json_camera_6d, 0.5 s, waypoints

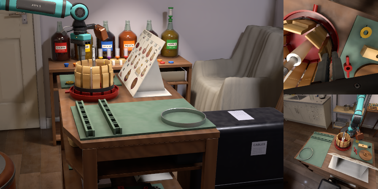R -290 -174 1977, 2 96 27, -68 -19 71, 7. Camera 594, 1 -95 -30
{"arm": {"position": [-0.290, -0.174, 1.977], "rotation": [-0.730, 0.199, -0.654, -0.683, -0.185, 0.706], "gripper": 0.007}}

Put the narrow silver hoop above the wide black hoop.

{"arm": {"position": [-0.228, -0.204, 1.938], "rotation": [-0.724, 0.201, -0.660, -0.690, -0.183, 0.701], "gripper": 0.009}}
